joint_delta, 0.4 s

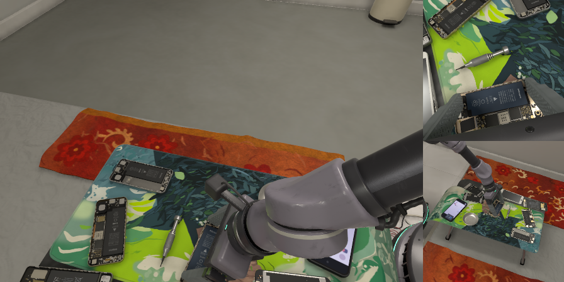R joints -62 105 33 -43 22 -127, 392 570 447, 38 29 -88, 59 -81 -1, 102. Torso joints 11. Camera 232 648 941, 57 -34 -75, -51 -86 0

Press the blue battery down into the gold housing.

R499514480502505494500
